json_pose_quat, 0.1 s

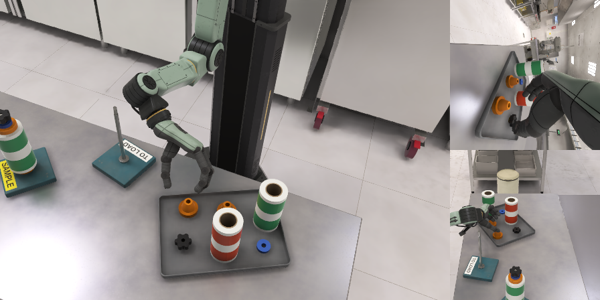R 544 256 98, 55 39 -74, -48 87 10, 66, tips 20 14 149, 27 99 150, 5 99 150, -16 99 145. Camera 1019 675 917, -57 -37 -73, -60 80 7
{"arm": {"position": [0.544, 0.256, 0.098], "rotation": [0.337, -0.215, 0.907, 0.134], "gripper": 0.066, "thumb": [0.020, 0.014, 0.149], "index": [0.027, 0.099, 0.150], "middle": [0.005, 0.099, 0.150], "ring": [-0.016, 0.099, 0.145]}}

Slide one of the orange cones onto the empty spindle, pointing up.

{"arm": {"position": [0.544, 0.261, 0.092], "rotation": [0.341, -0.231, 0.901, 0.139], "thumb": [0.019, 0.014, 0.148]}}
